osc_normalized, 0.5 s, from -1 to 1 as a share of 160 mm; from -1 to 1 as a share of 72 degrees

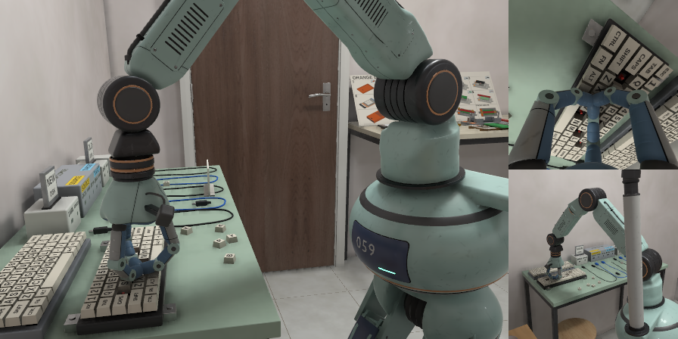R 513 -24 879, 2 0 -100, 94 -34 2, 0, tips 0 -6 130, 6 3 131, -5 3 130. Base. Camera 646 563 1173, -48 -85 -23, -87 49 -2

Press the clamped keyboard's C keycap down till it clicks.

[-0.012, -0.002, 0.065, 0.001, 0.006, -0.007, 0.99, 0.000, -0.090, 0.066, 0.088, 0.052, 0.104, -0.088, 0.052, 0.104, 0.000, 0.000, 0.000]
